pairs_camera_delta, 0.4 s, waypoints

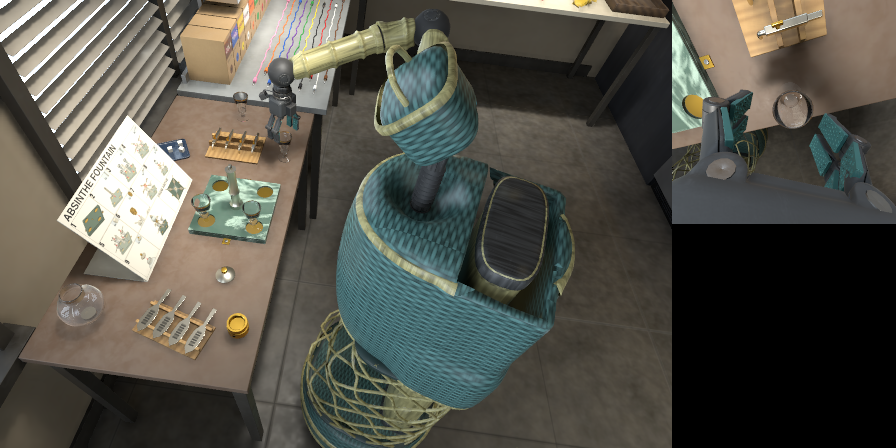R -188 -331 1477, -8 62 78, 62 -59 53, 85. Base. Camera 1869, 7 -62 -78

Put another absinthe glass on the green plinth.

position x=-3 y=+16 z=+42 rotation rx=+0.2 ry=-0.2 rz=+0.2 | base forward=+0 left=+0 turn_left=+0.0
